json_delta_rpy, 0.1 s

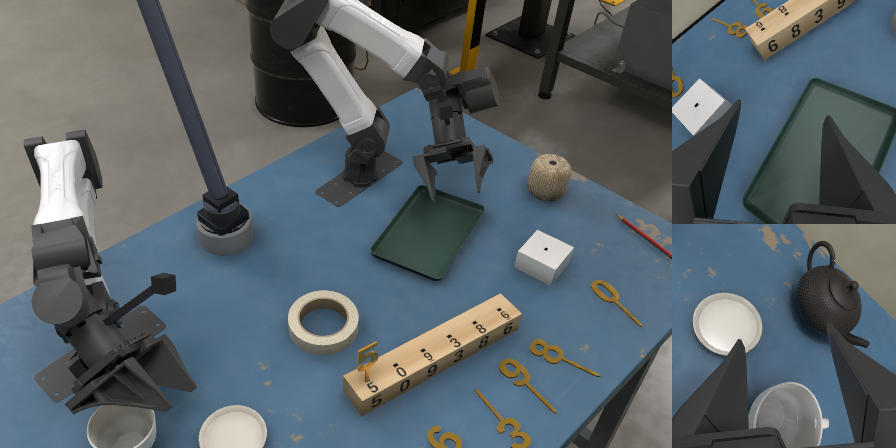R 283 -301 118, 85 1 -53, 39 -68 62, 75. L 303 267 123, 64 -49 -59, -75 -56 -35, 75. Camera 776 -521 867, -51 53 -68, 72 69 0

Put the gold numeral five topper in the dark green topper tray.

{"left": {"position": {"x": 1.6, "y": -11.1, "z": 2.6}, "rotation": {"roll": 5.9, "pitch": -1.3, "yaw": -3.4}}}
